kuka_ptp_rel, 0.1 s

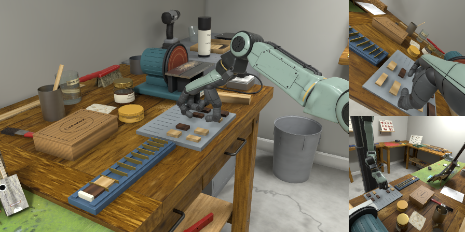R joints 23 9 98 17 -74 -25, 605 -135 42, 0 3 -100, 100 6 1, 25, tips 22 25 129, 22 87 131, 8 53 90, -13 48 79. Torso joints 770. Base. Camera 151 649 463, 52 -75 -41, -83 -56 -2

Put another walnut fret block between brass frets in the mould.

PTP_REL {A1 2.51, A2 1.15, A3 -1.41, A4 0.87, A5 -0.69, A6 -2.68}
GRIP(25.5)
